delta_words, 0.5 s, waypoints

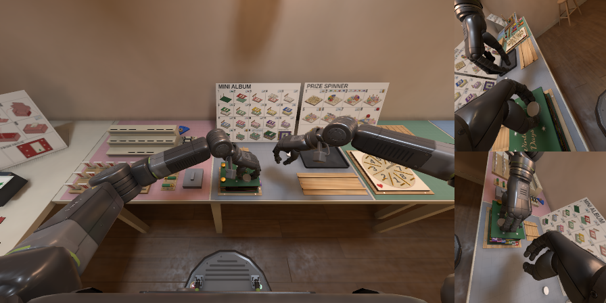R 216 471 366, 0 100 0, -82 0 57, 8, tips 15 35 124, 24 59 125, 6 59 125, -10 40 66, -22 39 59. L 79 526 329, 0 100 0, -98 0 -17, 30, tips 15 -24 124, 24 -69 125, 7 -68 125, -10 -41 64, -21 -40 58. Base. Head 0 47. Camera 602, 0 75 66, 100 0 0

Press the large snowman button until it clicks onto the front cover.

R right 0 tipaway 0 close 1t500500500i500499500m500500500l500500500 L up 5 close 15t500496499i499502499m500501500r500500499l500500499 B500500500
